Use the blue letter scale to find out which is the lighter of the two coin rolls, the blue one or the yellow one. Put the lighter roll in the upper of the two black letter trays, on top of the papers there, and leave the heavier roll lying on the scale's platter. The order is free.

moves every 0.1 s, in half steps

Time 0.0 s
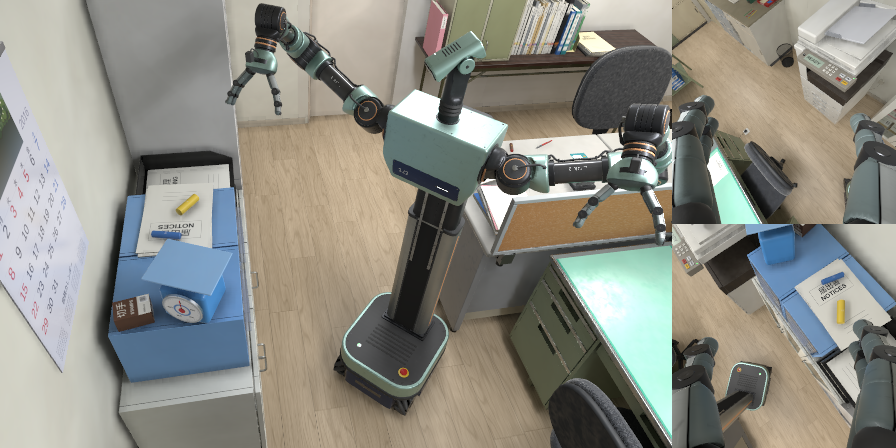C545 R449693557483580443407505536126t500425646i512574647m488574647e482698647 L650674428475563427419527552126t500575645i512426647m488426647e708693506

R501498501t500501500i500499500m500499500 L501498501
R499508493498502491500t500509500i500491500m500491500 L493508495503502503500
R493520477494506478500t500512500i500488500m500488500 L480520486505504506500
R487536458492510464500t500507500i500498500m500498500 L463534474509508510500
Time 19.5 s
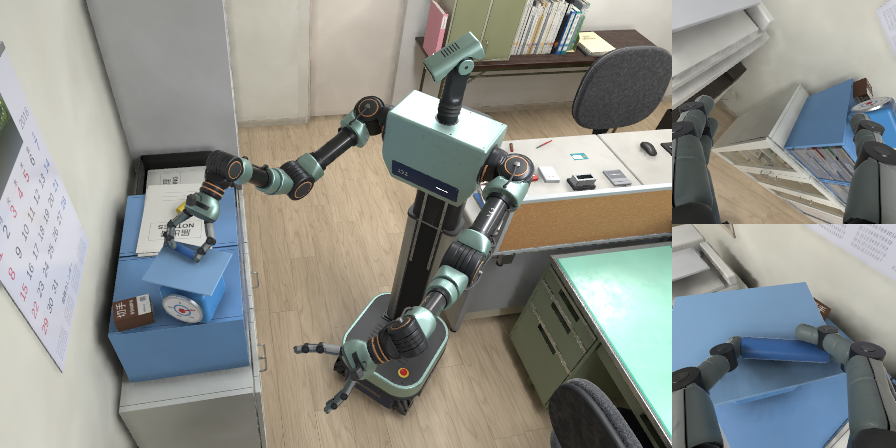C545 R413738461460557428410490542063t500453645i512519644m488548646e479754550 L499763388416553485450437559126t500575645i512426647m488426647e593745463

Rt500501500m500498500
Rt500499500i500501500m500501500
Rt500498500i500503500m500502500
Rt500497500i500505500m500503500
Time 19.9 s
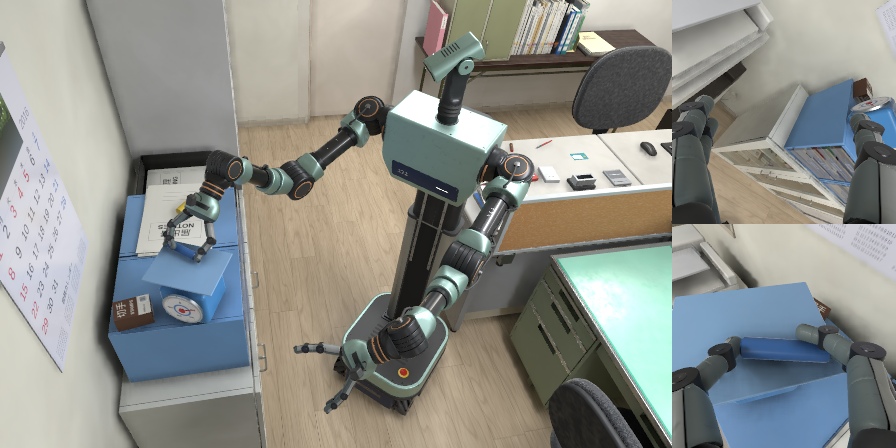C545 R413738461460557428410490542067t500451645i512520644m488551646e478754550 L499763388416553485450437559126t500575645i512426647m488426647e593745463

Rt500493500i500512501m500506500
Rt500490500i500525502m500509500
Rt500494500i500527503m500505500
Ri500521502m500499500
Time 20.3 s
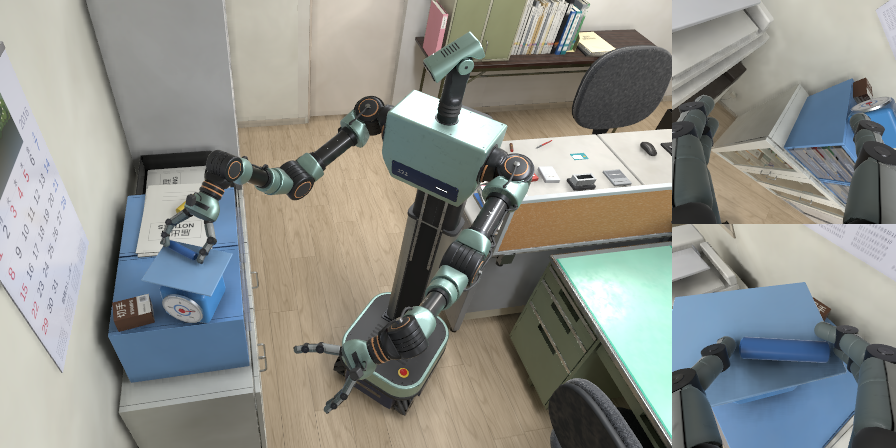C545 R413738461460557428410490542090t500443645i512542646m488558647e478754550 L499763388416553485450437559126t500575645i512426647m488426647e593745463

Rm500496500
Rm500495500
Rm500497500
Rt500493500i500508499m500505500
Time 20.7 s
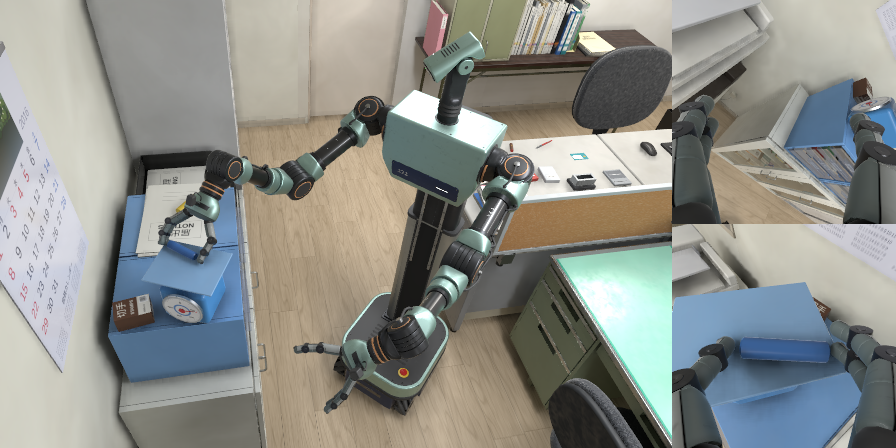C545 R413738461460557428410490542093t500443645i512552647m488554646e478754550 L499763388416553485450437559126t500575645i512426647m488426647e593745463

Rt500492500i500509499m500507500
R501496501t500493500i500507500
Rt500495500
Rt500498500
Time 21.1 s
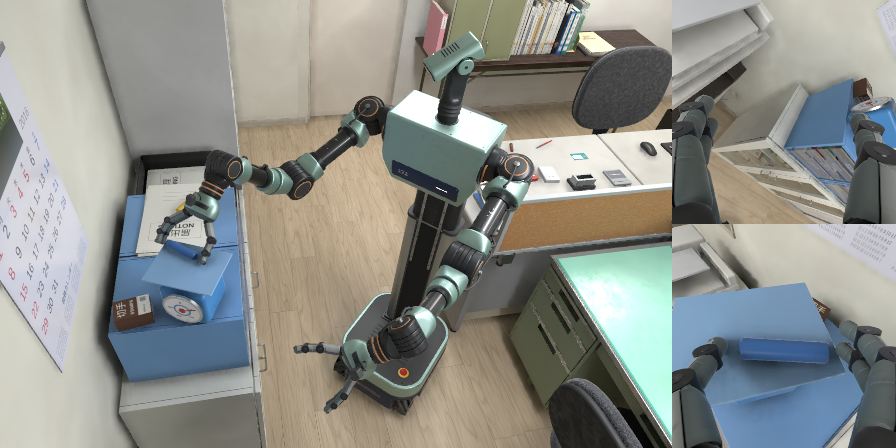C545 R412738461460557428410490542109t500434645i512561647m488560647e478754550 L499763388416553485450437559126t500575645i512426647m488426647e593745463

Rt500502500
Rt500503500
hold
hold
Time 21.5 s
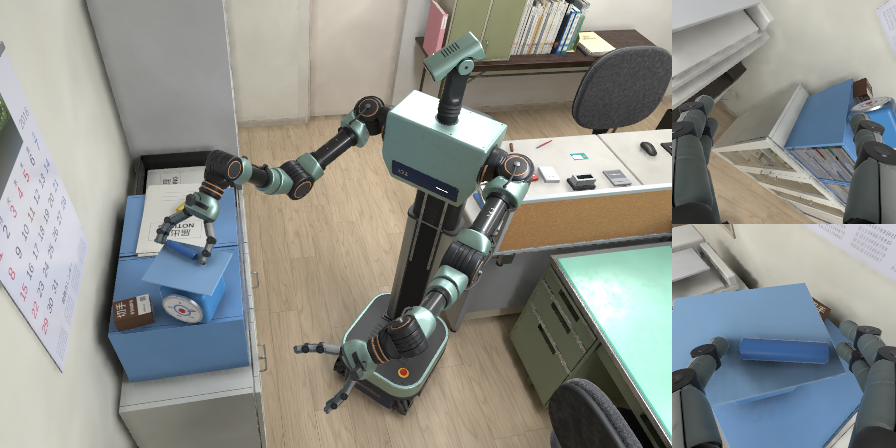C545 R412738461460557428410490542107t500436646i512561647m488560647e478754550 L499763388416553485450437559126t500575645i512426647m488426647e593745463

R504478504
R502458509500502500500
R500454524500512500500t500502500
R497466545500526500500
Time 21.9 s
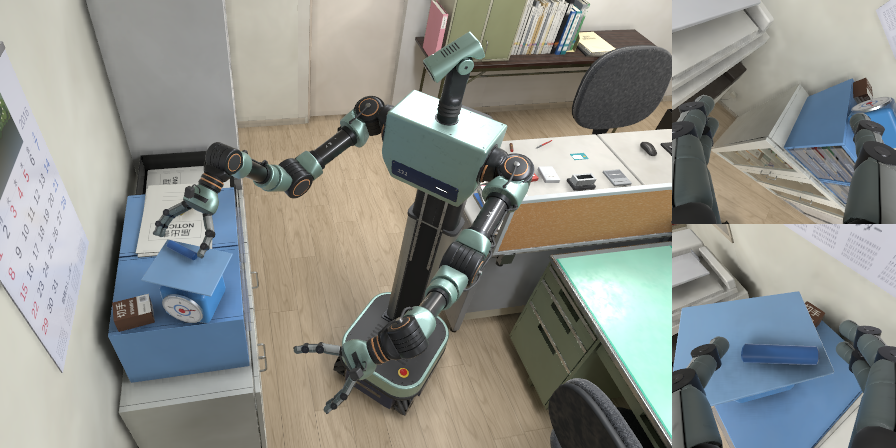C545 R412732463458557430412490546107t500437646i512561647m488560647e478751549 L499763388416553485450437559126t500575645i512426647m488426647e593745463

R492486569500540500500t500501500
R488502589500550500500
R486516598500552500500
R485524594500548500500
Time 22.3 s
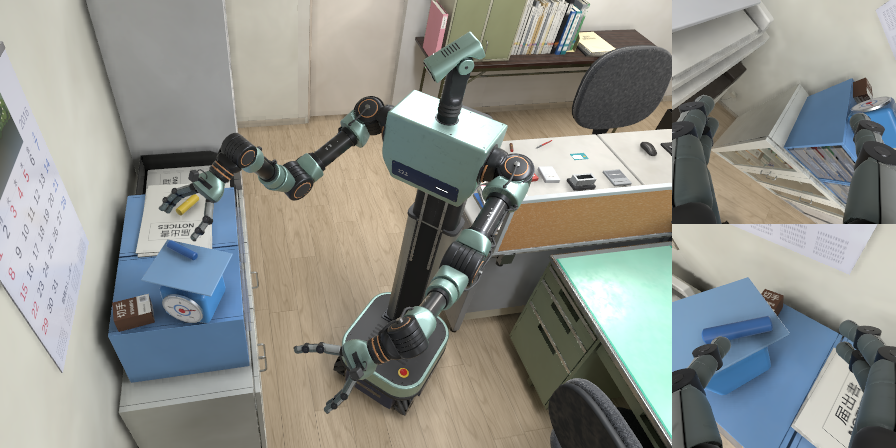C545 R409732481437557447431490572105t500438646i512561647m488560647e478758554 L499763388416553485450437559126t500575645i512426647m488426647e593745463

R486528587501552499500
R488532580501558499500
R490538579501558501500
R489544584501556501500
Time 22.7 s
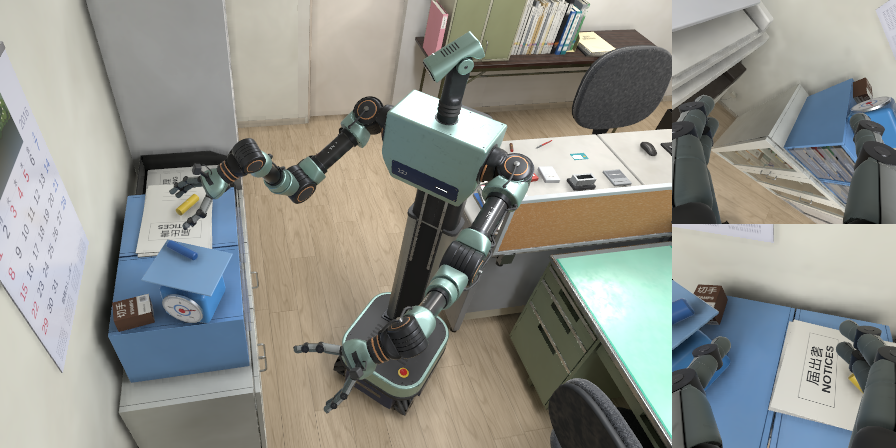C545 R405739499421557476465491593105t500438646i512561647m488560647e481765557 L499763388416553485450437559126t500575645i512426647m488426647e593745463

R486544590501556499500
R484544590501556499500
R485546588501554501500
R486546587501554501500
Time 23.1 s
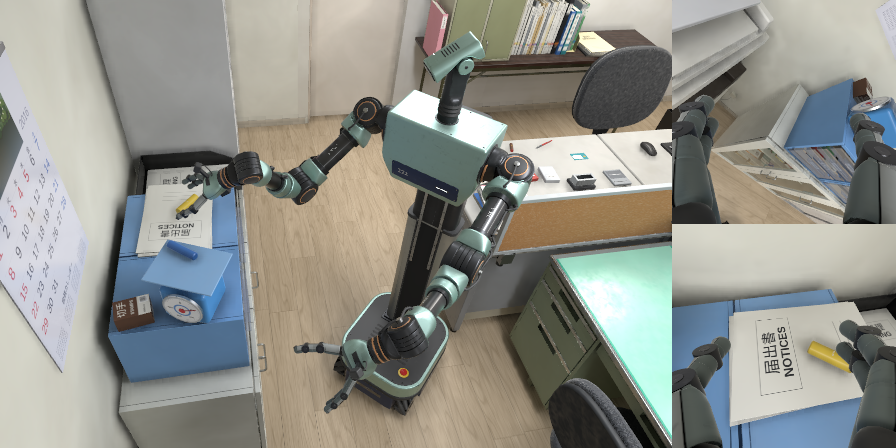C545 R401749519418557510505490599105t500438646i512561647m488560647e482770562 L499763389416553485450437559126t500575645i512426647m488426647e593745463

R487540579501548499500
R487536570501544499500
R491528556500536500500
R495520545500528500500
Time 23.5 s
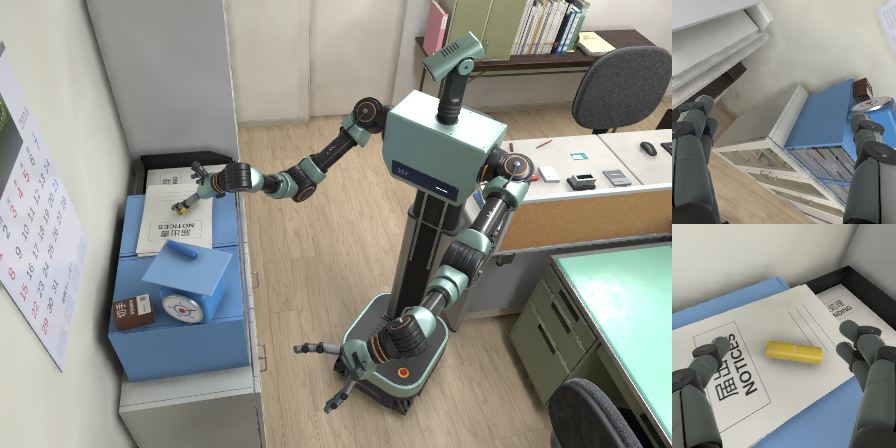C545 R398758534426557535536490593105t500438646i512561647m488560647e481771565 L499763388416553485450437559126t500575645i512426647m488426647e593745463

R499510525
R502500509500504500500
hold
hold
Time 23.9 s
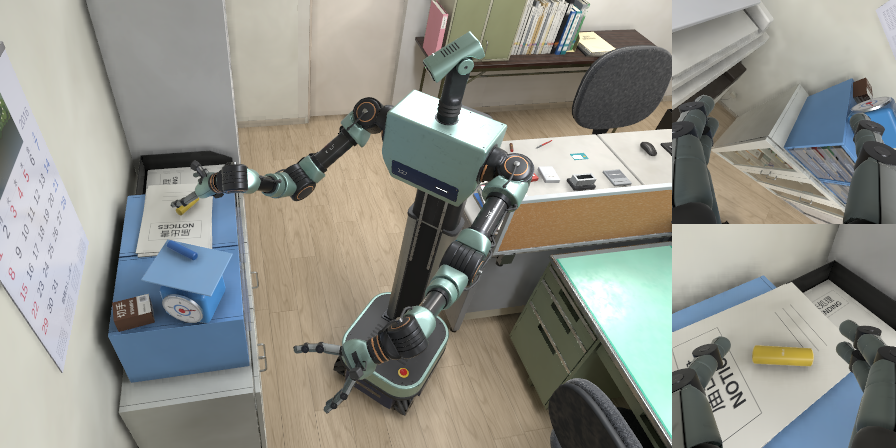C545 R397759538428557540542490590105t500438646i512561647m488560647e480770566 L499763389416553485450437559126t500575645i512426647m488426647e593745463

hold
hold
R498516504
R497532508500502500500
R495542510
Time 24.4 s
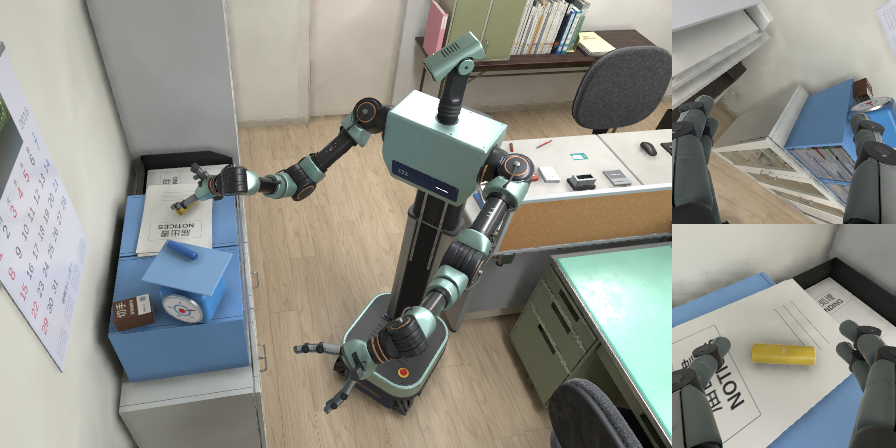C545 R397763538429558540543490590105t500438646i512561647m488560647e481772568 L499763388416553485450437559126t500575645i512426647m488426647e593745463

R494544508
R495542510
R497534508
R498524507
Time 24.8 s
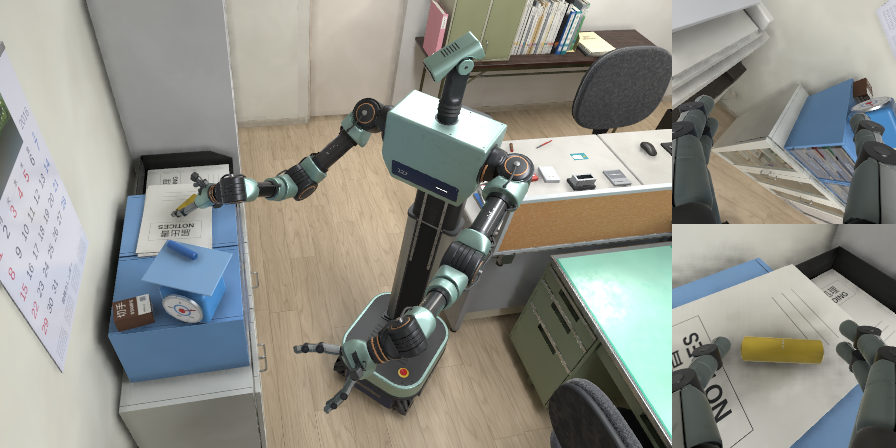C545 R395772540429557541543490590105t500438646i512561647m488560647e482775571 L499763389416553485450437559126t500575645i512426647m488426647e593745463

R500516503
R501508501
hold
hold
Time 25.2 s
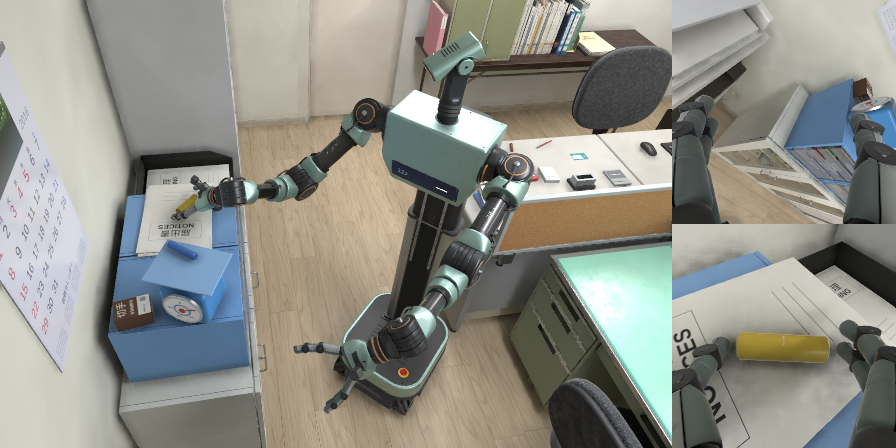C545 R395775540429557540543490590105t500438646i512561647m488560647e482775572 L499763388416553485450437559126t500575645i512426647m488426647e593745463

Rt500504500i500497500m500496500
Rt500512500i500489500m500488500
Ri500489500m500488500
Rt500508500i500489500m500488500
Rt500505500i500489500m500488500
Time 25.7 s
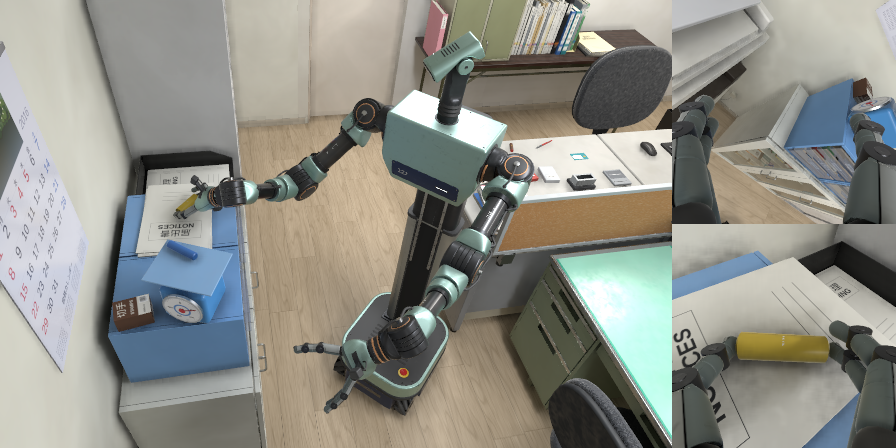C545 R394775540429557540543490590083t500448646i512550647m488548646e482775572 L499763388416553485450437559126t500575645i512426647m488426647e593745463

Rt500492500i500489500m500493500
Ri500489500m500501500
Rt500508500i500498500m500495500
Rt500524499i500489499m500484499
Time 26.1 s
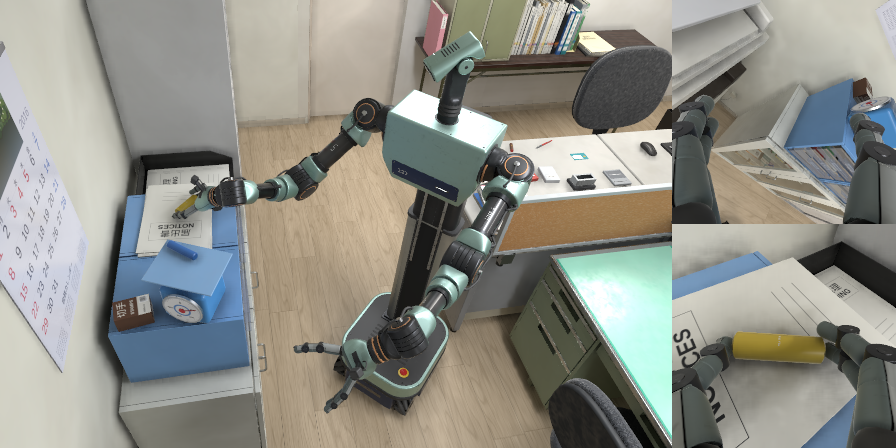C545 R395774540429557540543490590081t500444646i512539647m488545647e482775572 L499763389416553485450437559126t500575645i512426647m488426647e593745463

Rt500532497i500483497m500477497
Rt500527497i500483497m500476497
Rt500528496m500470495
Ri500495499m500468495
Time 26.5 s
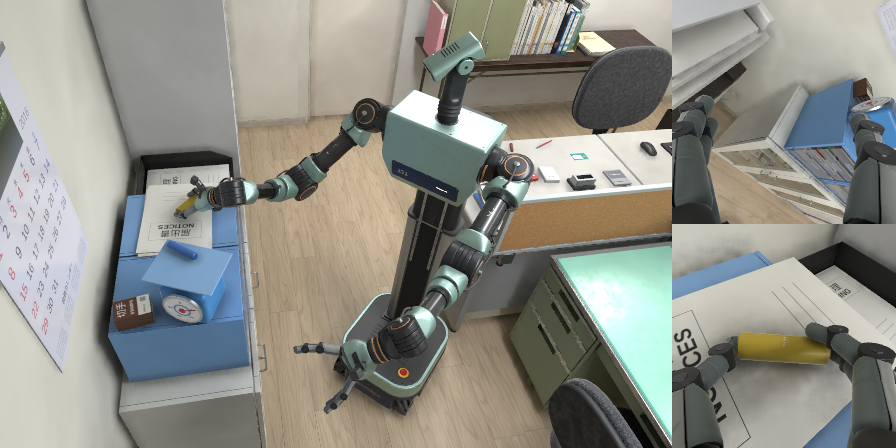C545 R394775540429557541543490590068t500452646i512528645m488547646e482775572 L499763388416553485450437559126t500575645i512426647m488426647e593745463

Rt500527496
Rm500467495
R503494503
R503480503
R501462501
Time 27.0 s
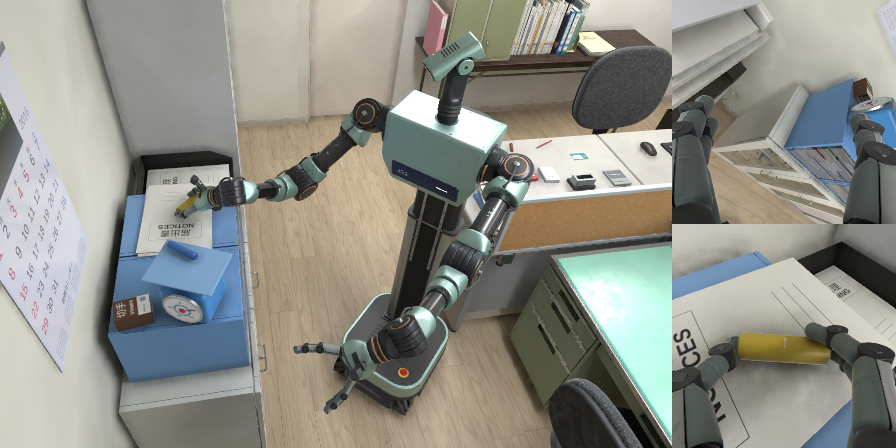C545 R394774540429558541543489590068t500452645i512528645m488547647e482775572 L499763388416553485450437559126t500575645i512426647m488426647e593745463

R503440492
R507426481500498503500
R512434468501486501500
R512448457500472500500
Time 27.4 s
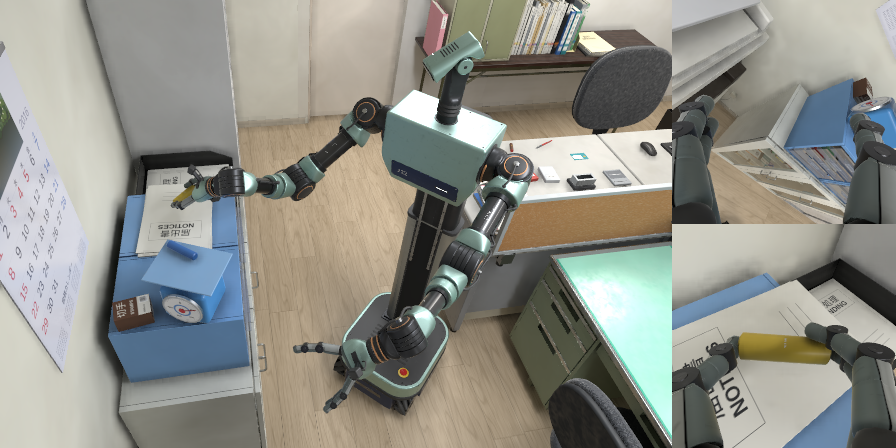C545 R395761536427557538539490591068t500452645i512528645m488547647e480770566 L499763389416553485449437559126t500575645i512426647m488426647e593745463

R515452444500464500500
R516450437500462500500
R517448432499462501500
R517450432499462501500
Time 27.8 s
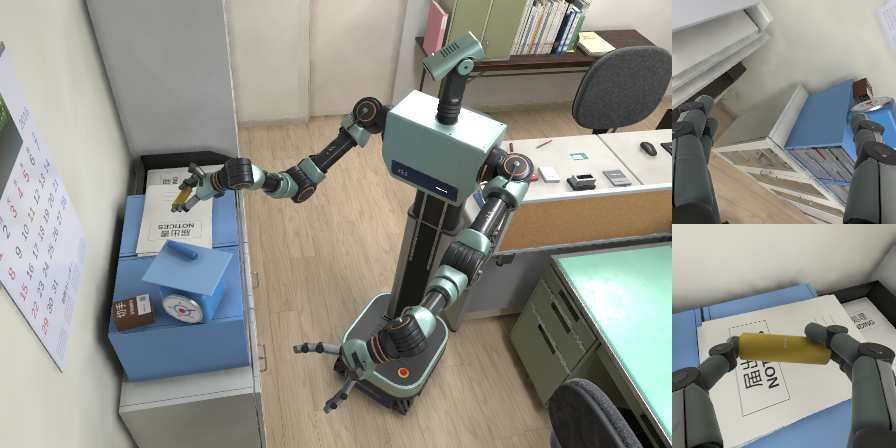C545 R397752522420557516513490599068t500452645i512528645m488547647e481769562 L499763389416553485449437559126t500575645i512426647m488426647e593745463

R517448429500462500500
R517448429500464500500
R515448430499464501500
R515448433499462501500
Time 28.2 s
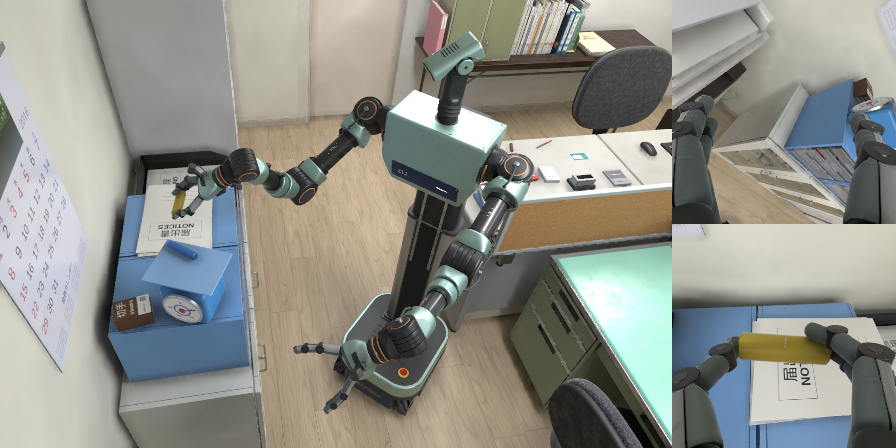C545 R400742506418557494485490598068t500452645i512528645m488547647e481764555 L499763388416553485449437559126t500575645i512426647m488426647e593745463

R515448433500460500500
R517454434500462500500i500497500m500467494
R515460436499462501500
R514466437499462501500
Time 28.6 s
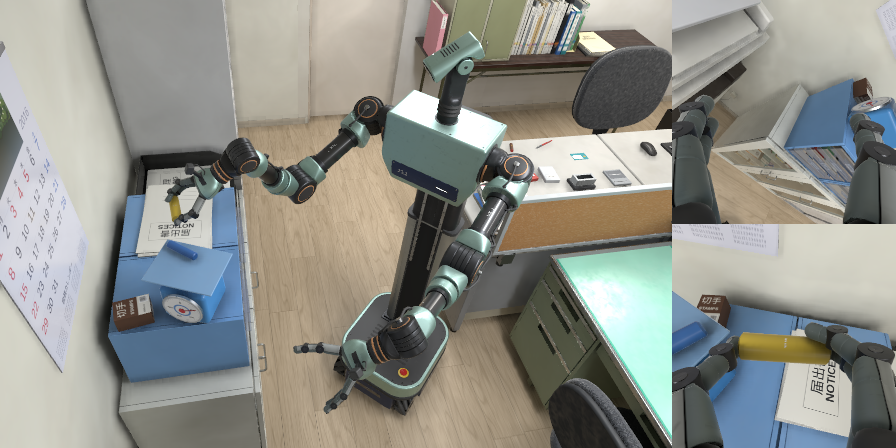C545 R403732490423557471458490590068t500453645i512528646m488547647e481758550 L499763388416553485449437559126t500575645i512426647m488426647e593745463

R514472431500462500500
R516474422500462500500
R519482419500462500500
R517488420499462501500
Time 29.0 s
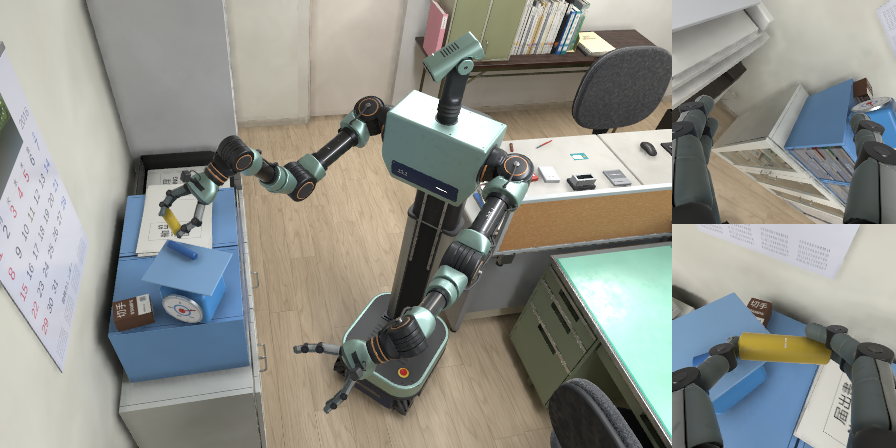C545 R405728473434558451435489575068t500453645i512528646m488548647e480750545 L499763388416553485449437559126t500575645i512426647m488426647e593745463

R517494423497462500500
R514498429499462499500
R512498436500464500500
R510500443499466501500
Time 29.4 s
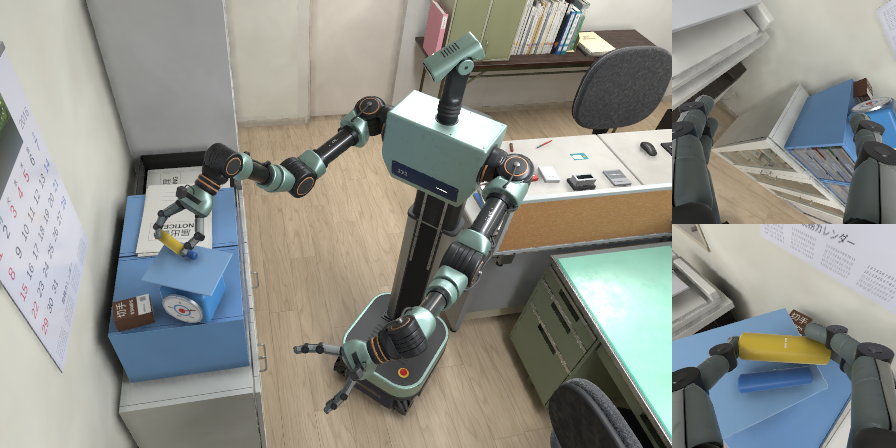C545 R408728456451558435416490554068t500453645i512528646m488548647e480743541 L499763388416553485449437559126t500575645i512426647m488426647e593745463

R510510454499476501500
R508522464500484500500
R506534476500492500500
R502536487
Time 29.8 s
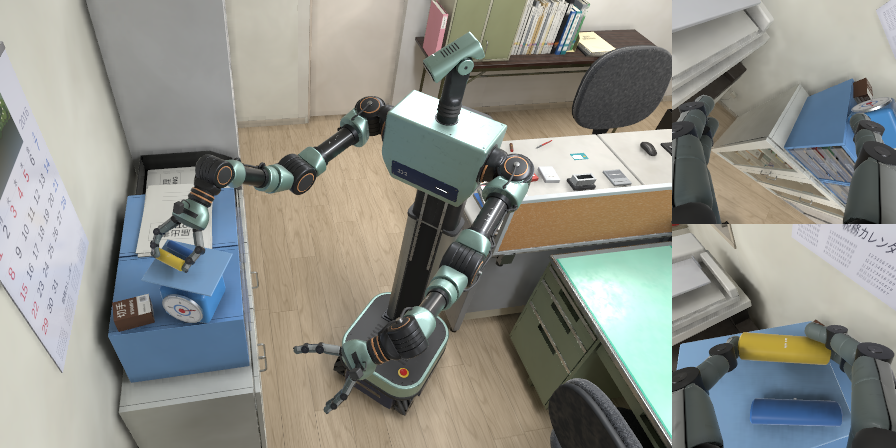C545 R409733447460558429410490542068t500453645i512528646m488548647e481739540 L499763388416553485449437559126t500575645i512426647m488426647e593745463

R502532496
R501520501
R503508503
hold
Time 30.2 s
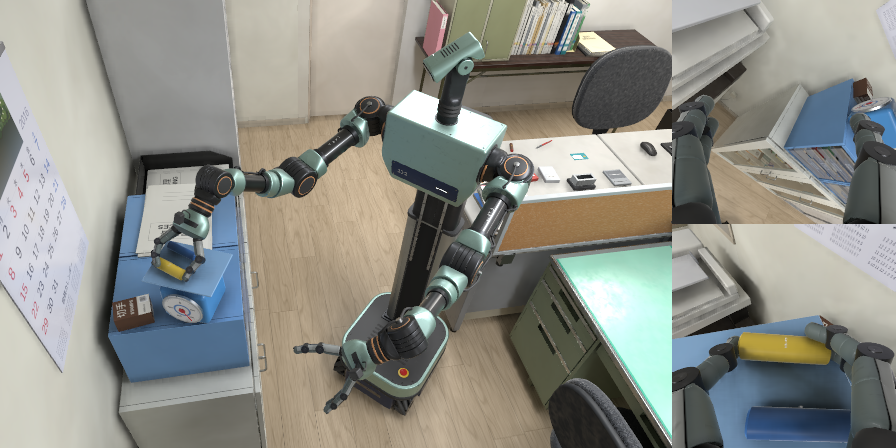C545 R409739446460557429410490542068t500453645i512528646m488548647e481742540 L499763388416553485450437559126t500575645i512426647m488426647e593745463

hold
hold
hold
hold
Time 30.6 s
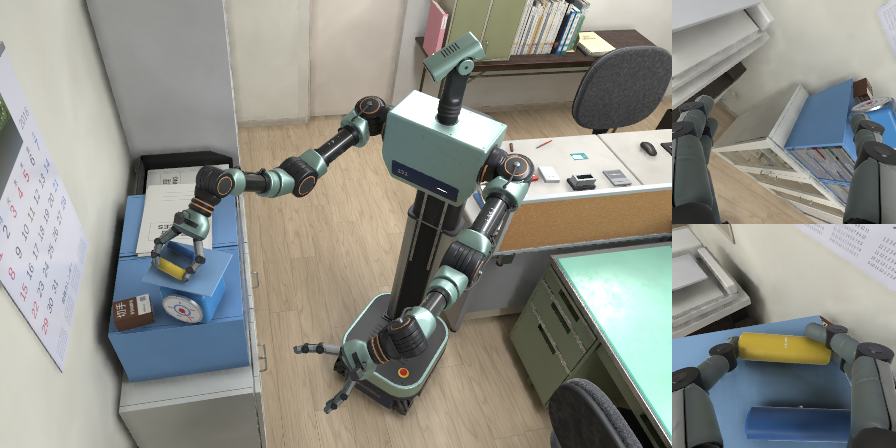C545 R409739446460557429410490542068t500453645i512528646m488548647e481742540 L499763388416553485450437559126t500575645i512426647m488426647e593745463

hold
hold
hold
hold
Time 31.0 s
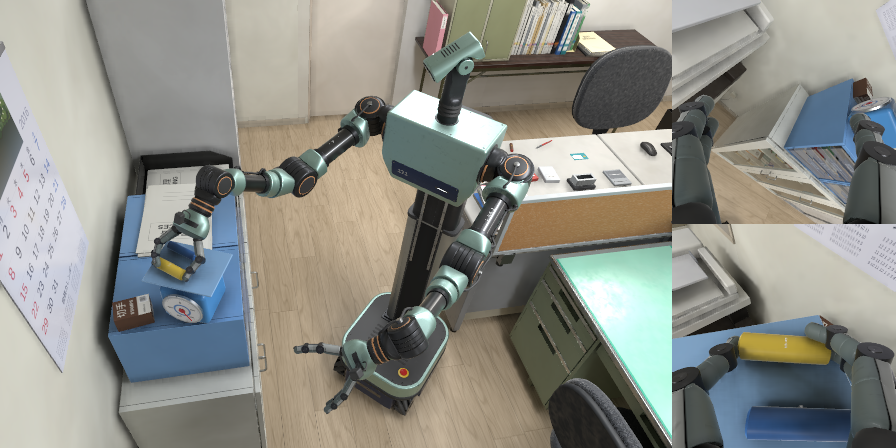C545 R409739446460557429410490542068t500453645i512528646m488548647e481742540 L499763388416553485450437559126t500575645i512426647m488426647e593745463

hold
hold
R503498503t500523497i500498500m500472496
Rt500511499i500499500m500486499
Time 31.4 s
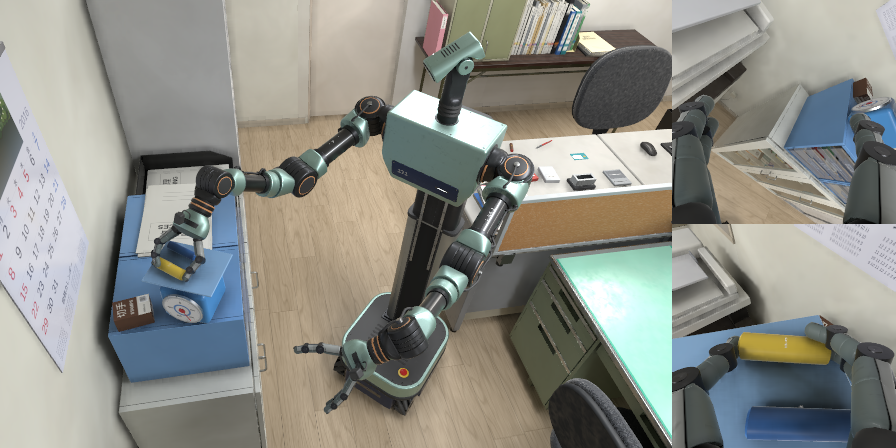C545 R409739446460557429410490542068t500453645i512528646m488548647e481742540 L499763388416553485450437559126t500575645i512426647m488426647e593745463

Rt500499500i500501500m500500501
Rt500498500i500502500m500501500
Rt500497500i500503500m500502500
Rt500497500i500504500m500503500
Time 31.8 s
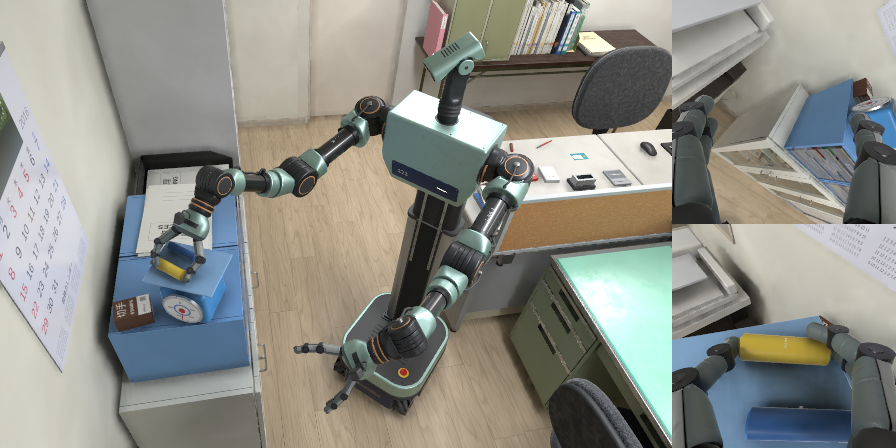C545 R409739446460557429410490542073t500450645i512530646m488550647e481742540 L499763388416553485450437559126t500575645i512426647m488426647e593745463

Rt500491500i500517500m500509500
Rt500488500i500533499m500512500
Rt500494500i500526500m500507500
Ri500513500m500501500
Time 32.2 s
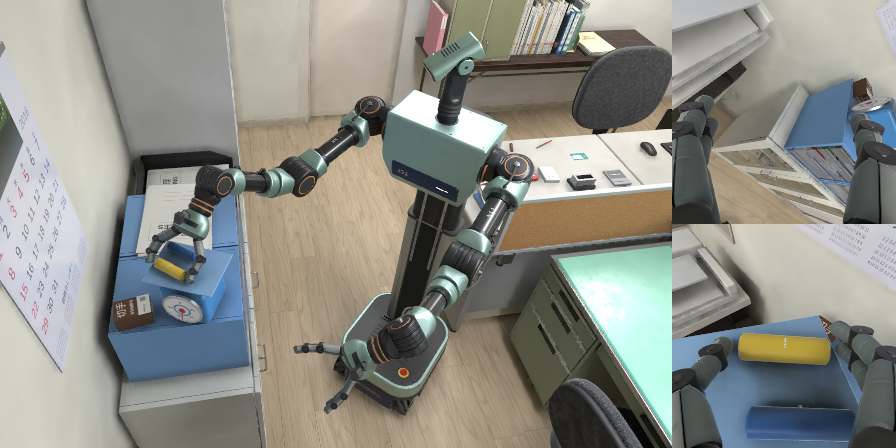C545 R409739446460557429410490542102t500440645i512556646m488561647e481742540 L499763388416553485450437559126t500575645i512426647m488426647e593745463

Rm500497500
Ri500499500
Rt500499500m500499500
R505486506t500497500i500502500m500503500
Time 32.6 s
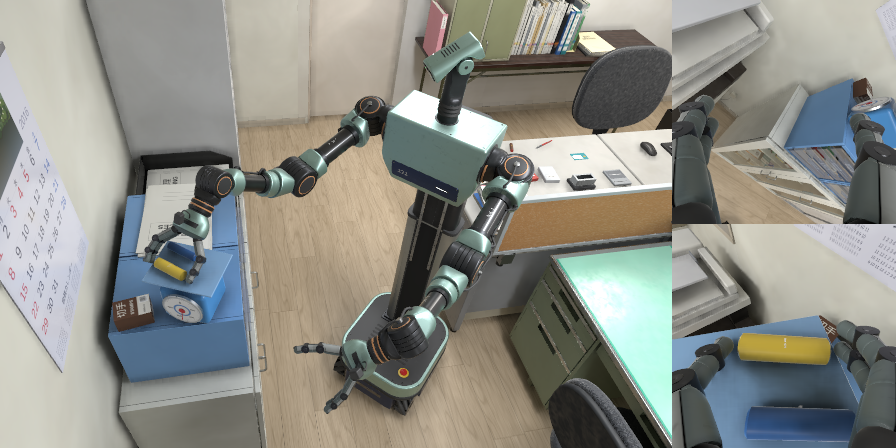C545 R409739446460557429410490542100t500440645i512558646m488558647e481742540 L499763388416553485450437559126t500575645i512426647m488426647e593745463

R508472512i500503500
R513462526
R516460542
R515472556
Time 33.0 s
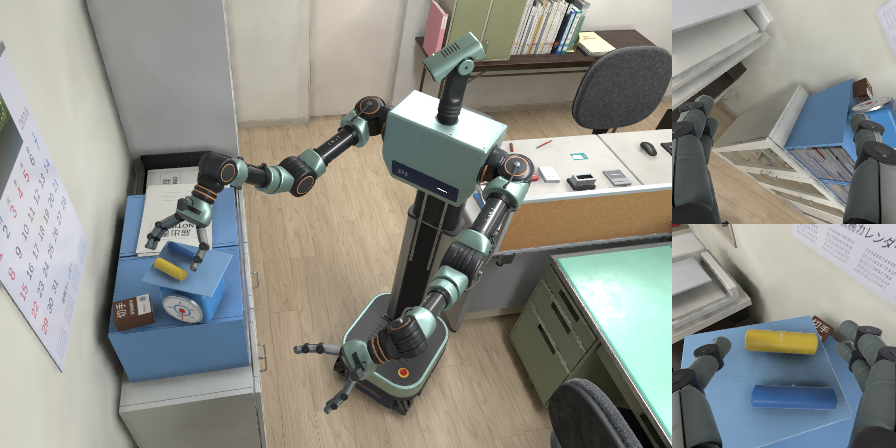C545 R411731452460557429410490543105t500438645i512561647m488561647e480743541 L499763388416553485450437559126t500575645i512426647m488426647e593745463

R515488562500498500500
R512496556
R509498546
R507498526
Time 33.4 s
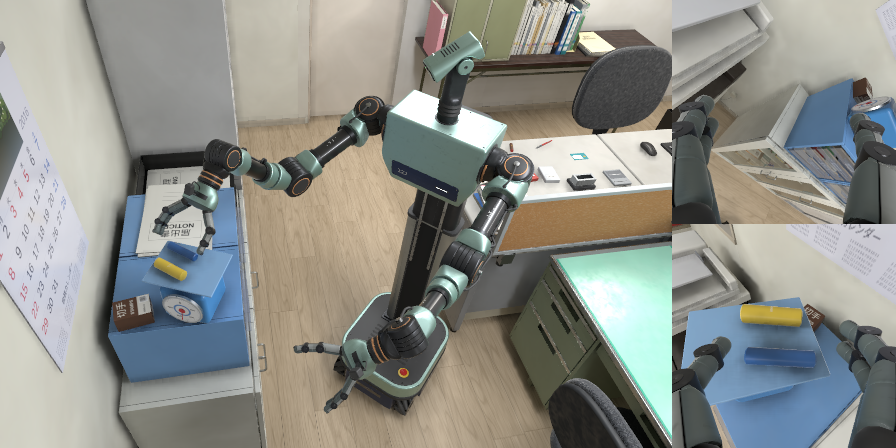C545 R412731463460557428410490542105t500438645i512561647m488561647e477750549 L499763389416553485450437559126t500575645i512426647m488426647e593745463

R506498510
hold
hold
R501512499
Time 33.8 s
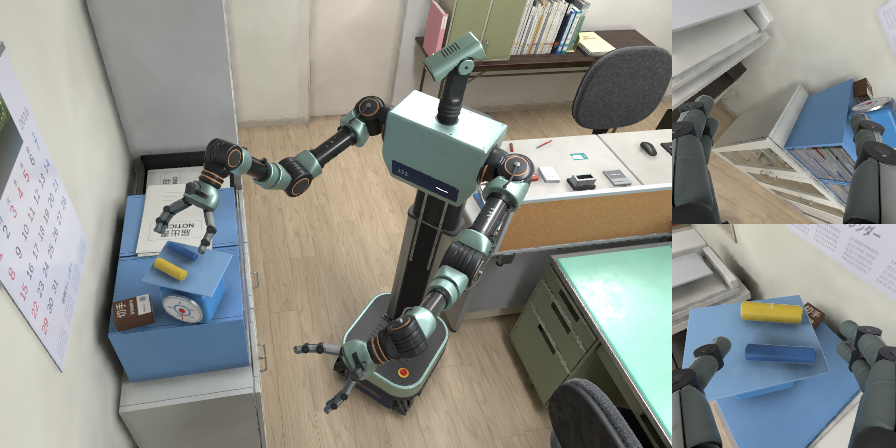C545 R413731463460557428410490542105t500438645i512561647m488561647e477750549 L499763388416553485450437559126t500575645i512426647m488426647e593745463

R500524497
R502530496
R502528496
R502520496
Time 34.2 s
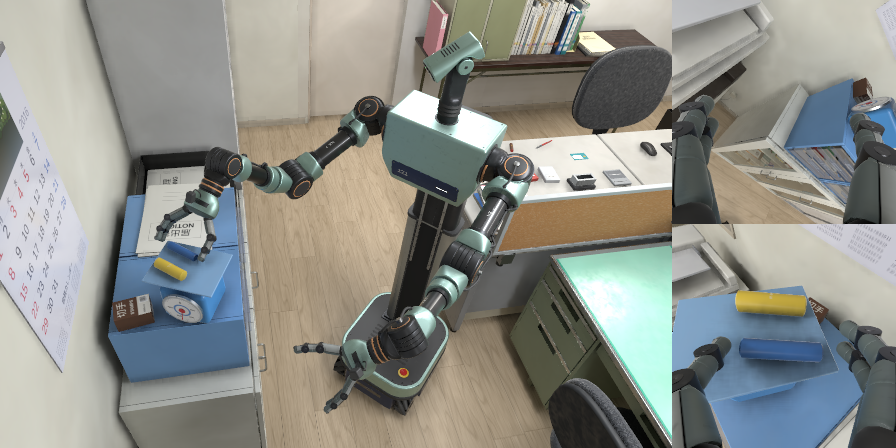C545 R412738462460557428410490542105t500438645i512561647m488561647e478753550 L499763388416553485450437559126t500575645i512426647m488426647e593745463

R503514497
R503506500
hold
hold
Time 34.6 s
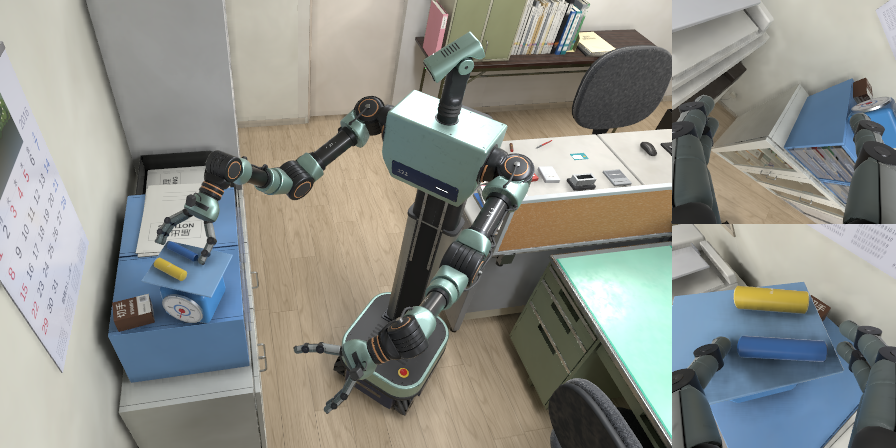C545 R412739462460557428410490542105t500438645i512561647m488561647e478754551 L499763388416553485450437559126t500575645i512426647m488426647e593745463

Rt500506500i500496500m500497500
Rt500514500i500488500m500489500
Ri500488500m500489500
Rt500507500i500488500m500489500
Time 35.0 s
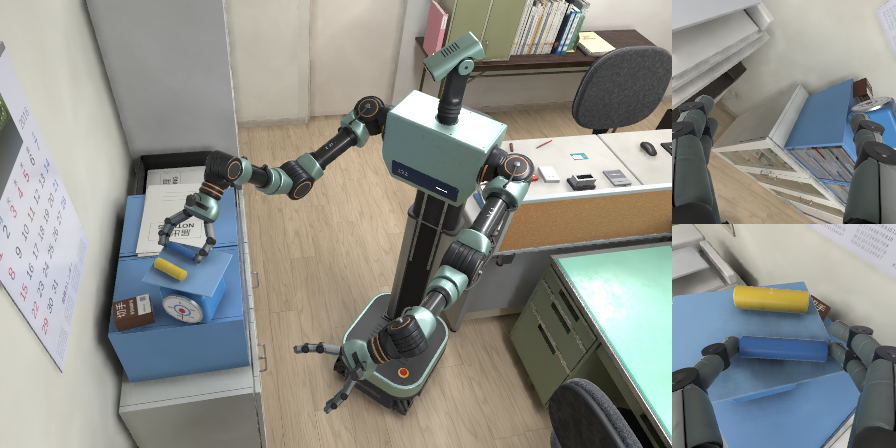C545 R412739462460557428410490542083t500450645i512550647m488551647e478754551 L499763388416553485450437559126t500575645i512426647m488426647e593745463

Rt500492500i500488500m500489500
Rt500490500i500488500m500501500
Rt500499500i500498500m500498500
Rt500518500i500491499m500489499
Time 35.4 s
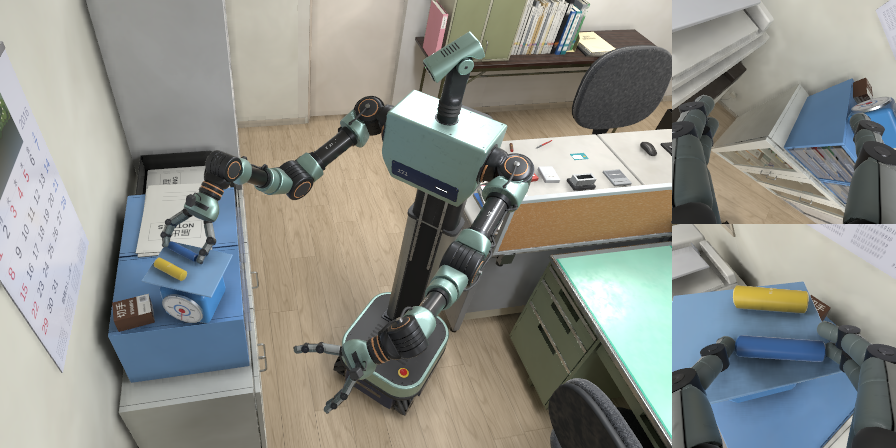C545 R412739462460557428410490542081t500445646i512540647m488547647e478754551 L499763388416553485450437559126t500575645i512426647m488426647e593745463

Rt500529498i500485498m500480498
Rt500528497i500482497m500478497
Rt500526496i500486497m500473496
Rt500525496i500491498m500469496
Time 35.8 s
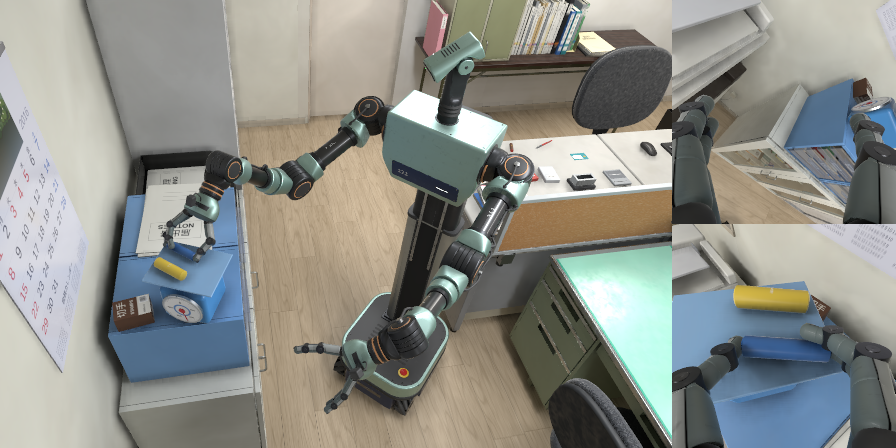C545 R412739461460557428410490542064t500454645i512522643m488549646e478754551 L499763388416553485450437559126t500575645i512426647m488426647e593745463

Rm500467495
Ri500497500m500466496
hold
hold
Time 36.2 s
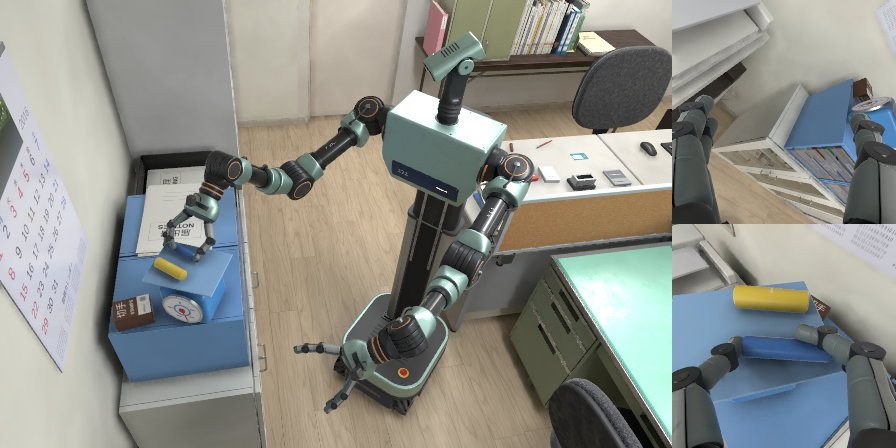C545 R412739461460557428410490542062t500455645i512518643m488550646e478754551 L499763388416553485450437559126t500575645i512426647m488426647e593745463

R502480506
R499464511
R493458528500506500500
R489464548500514500500
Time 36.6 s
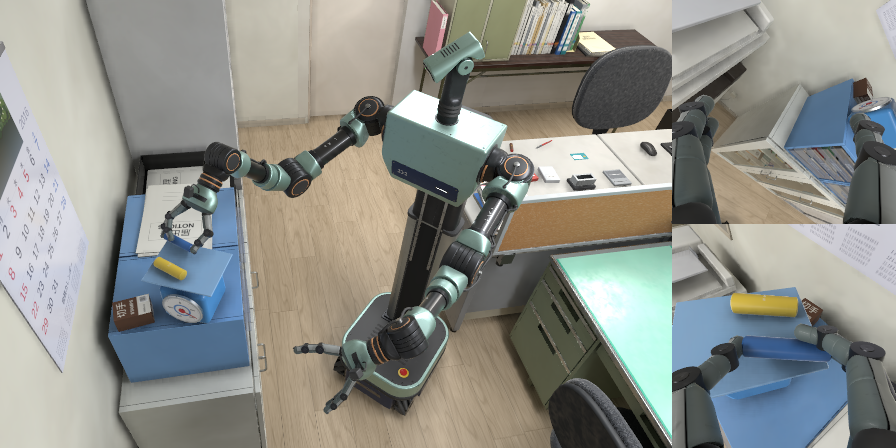C545 R411734465458558430411490545062t500455645i512518643m488550646e477752551 L499763388416553485450437559126t500575645i512426647m488426647e593745463

R482474573500522497500
R476488594500528497500
R471496603500530497500
R470498605500528497500
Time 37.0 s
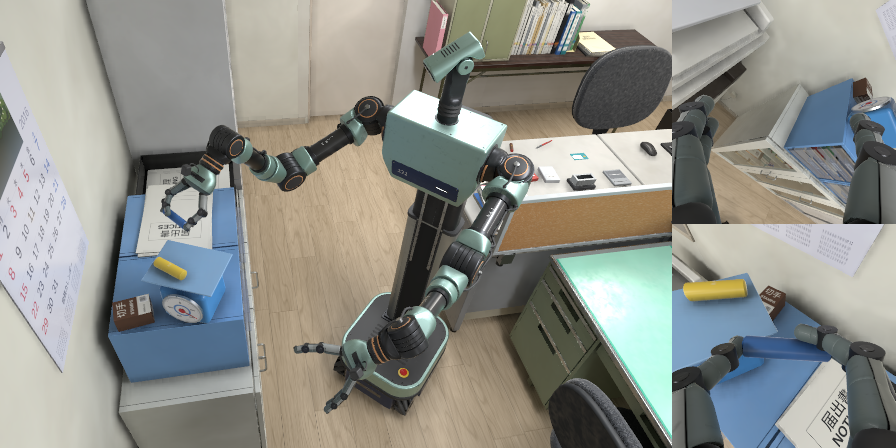C545 R404731485446558440422492562062t500455645i512518643m488550646e472755560 L499763388416553485450437559126t500575645i512426647m488426647e593745463

R471502606500528497500
R474508601500526497500
R475512595503528497500
R477516588503530497500
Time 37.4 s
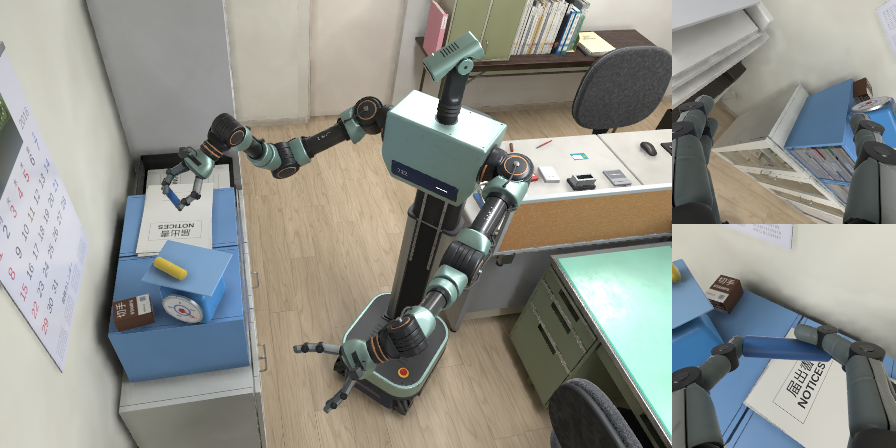C545 R397734506436560452436492576062t500455645i512518643m488550646e467757577 L499763389416553485450437559126t500575645i512426647m488426647e593745463

R475524589502534496500
R476530594500536497500
R476532596500536497500
R473534599503534497500
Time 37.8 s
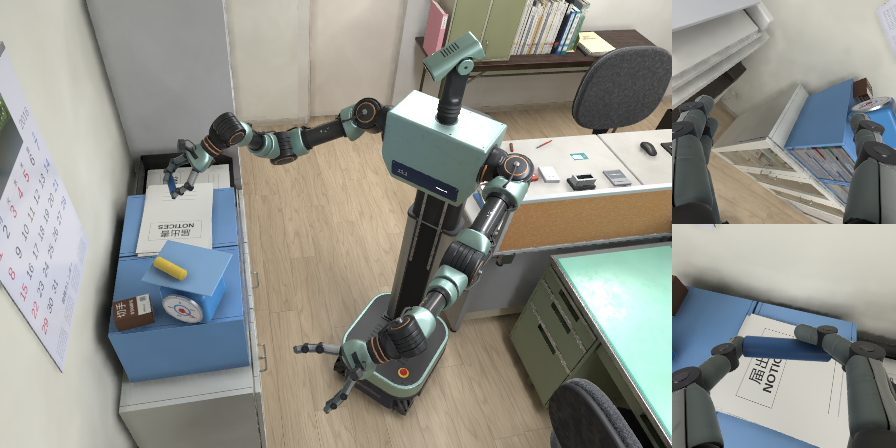C545 R390742527427562470458494590062t500455645i512518643m488550646e465757594 L499763388416553485450437559126t500575645i512426647m488426647e593745463

R475534598503534497500
R475534595500534497500
R473534596500534497500
R473532596502534496500
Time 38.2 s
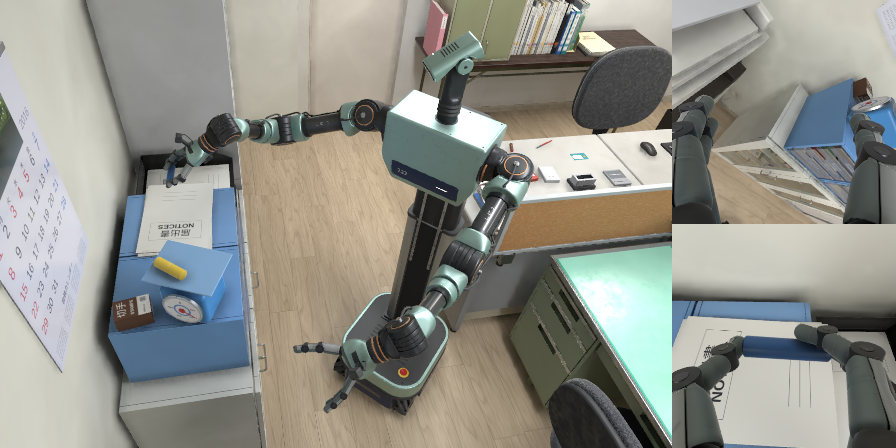C545 R383750547424564490481494598062t500455645i512518643m488550646e465752611 L499763389416553485450437559126t500575645i512426647m488426647e593745463

R475534598502534496500
R475534598502532496500
R475534598502534496500
R475532598501534499500
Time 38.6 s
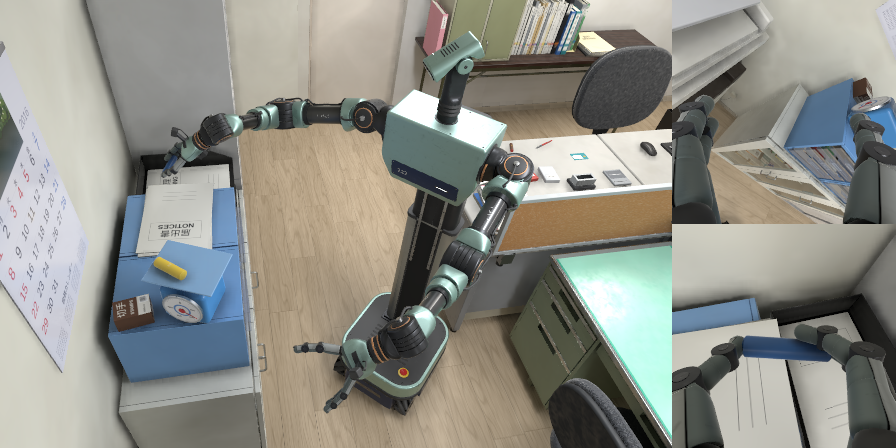C545 R376758568425566509506493600062t500455645i512518643m488550646e466743623 L499763389416553485450437559126t500575645i512426647m488426647e593745463

R475534595501536499500
R477534588502534496500
R480538580502532496500
R483542574500528497500
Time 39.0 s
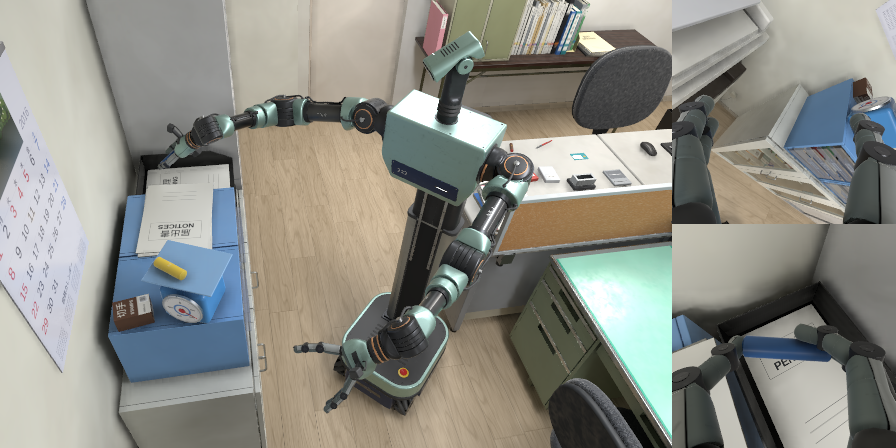C545 R370767586431568527530492595062t500455645i512518643m488550646e467742626 L499763389416553485450437559126t500575645i512426647m488426647e593745463

R483554571501520499500
R483568571501516499500
R487578557500512500500
R492584542500512500500
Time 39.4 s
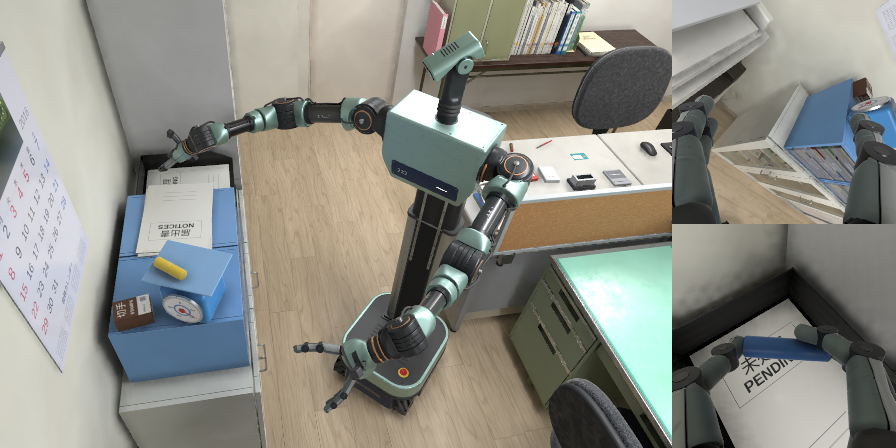C545 R365783600436568535540491591062t500455645i512518643m488550646e468744627 L499763389416553485450437559126t500575645i512426647m488426647e593745463

R497580524
R501572510
R504558504
R504546502
